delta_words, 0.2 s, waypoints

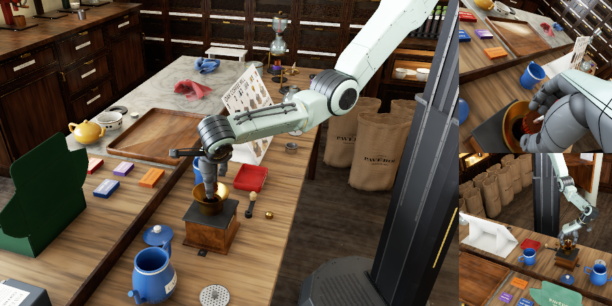R -55 632 872, -1 100 0, -3 0 100, 45, tips 19 24 149, 31 89 150, 8 88 150, -13 48 79. Base. Camera 817, 0 52 86, 100 0 0

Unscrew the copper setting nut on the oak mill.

R right 1 up 1 tipaway 0 close 1t500500500i500500500r500500500 B500500500
